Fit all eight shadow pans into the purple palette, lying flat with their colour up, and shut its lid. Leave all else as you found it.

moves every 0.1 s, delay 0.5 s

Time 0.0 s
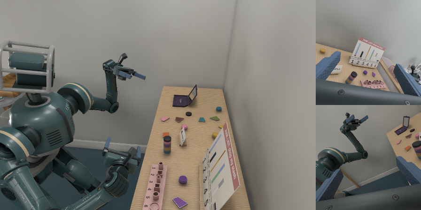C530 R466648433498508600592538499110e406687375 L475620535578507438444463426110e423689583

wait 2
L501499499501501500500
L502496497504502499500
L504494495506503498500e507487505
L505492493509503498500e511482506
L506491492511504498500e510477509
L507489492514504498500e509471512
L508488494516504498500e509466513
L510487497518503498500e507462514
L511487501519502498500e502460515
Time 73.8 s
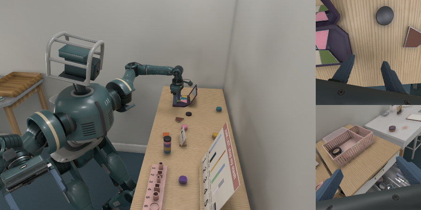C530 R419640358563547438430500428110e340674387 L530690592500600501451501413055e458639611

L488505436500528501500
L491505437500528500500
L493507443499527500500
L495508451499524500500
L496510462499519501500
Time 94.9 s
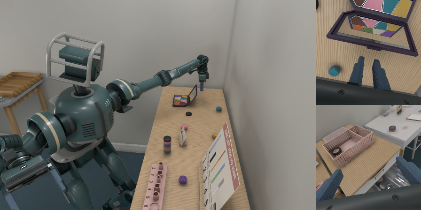C530 R419640358563547439430500428110e340674387 L577682621505600499514501599018e510644587

hold
L496501503
L491500502
L488499501
L485498499
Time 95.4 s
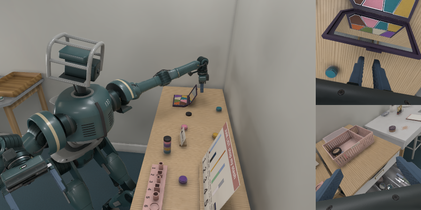C530 R419640358563547438430500428110e340674386 L578684621506600499513500599018e509644588

L481495501e470469517
L476491503499500499500e467470517
L471490503
L468493503499500498500
L467497504500500498500
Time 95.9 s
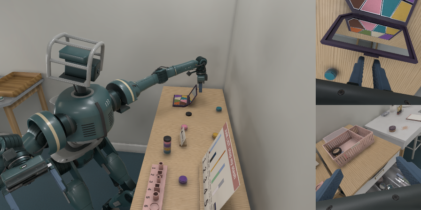C530 R419640359563547438430500428110e340674386 L575684622506600500512499599018e503640593

L469500504499500497500
L472504504499500496500
L473507504499500496500
L475511503499500497500
L477514503500500497500
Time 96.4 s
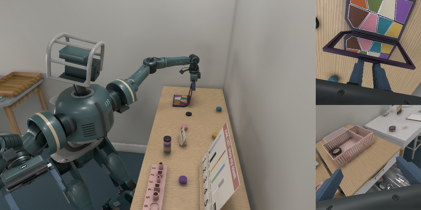C530 R419640358563547438430500428110e340674386 L562680623508600499512500599018e486626602

L479517503500500497500
L480519502e477506504
L483522501499501498500
L487523502499501498500
L491521502500500498500
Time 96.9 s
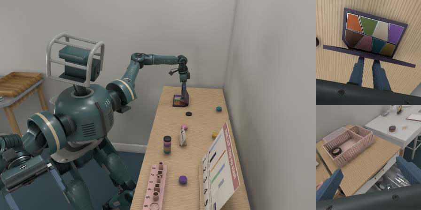C530 R419640358563547438430500428110e340674386 L547683626514599498512500599018e467621607

L494518501
L496517500500500499500
L498514500
hold
L500502500
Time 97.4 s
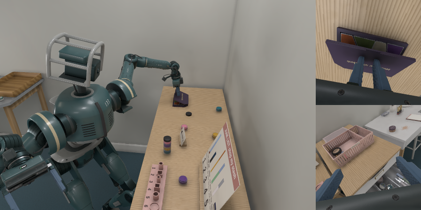C530 R419640358563547438430500428110e340674386 L537694627519598497513500599018e456624609

hold
hold
L501492501500500500515
L503485503500500500530
L505480507
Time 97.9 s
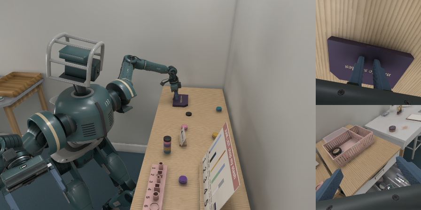C530 R419640359563547438430500428110e340674386 L535701627520598498513500599018e455626609

L508481509500500500532
L510482512e509502500
L512483513500500500530
L512483514
L511485513500500500527
L508488510
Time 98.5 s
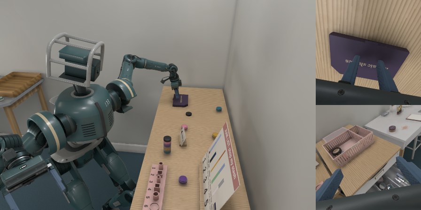C530 R419640358563547438430500428110e340674386 L536696628520598498512500599040e455624609

L505492506
hold
L501499501
hold
hold
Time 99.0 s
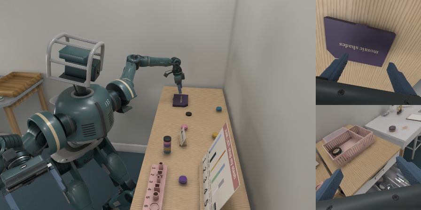C530 R419640358563547438430500428110e340674386 L542687635520598497513500599085e462625609

hold
hold
hold
hold
hold
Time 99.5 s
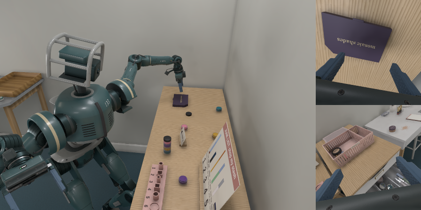C530 R419640358563547438430500428110e340674386 L544685637520598497513500599094e464625608

hold
hold
hold
hold
hold
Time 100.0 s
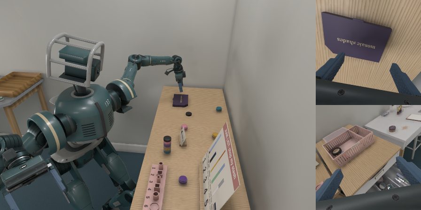C530 R419640358563547438430500428110e340674386 L544685637520598498513500599094e464625608

done
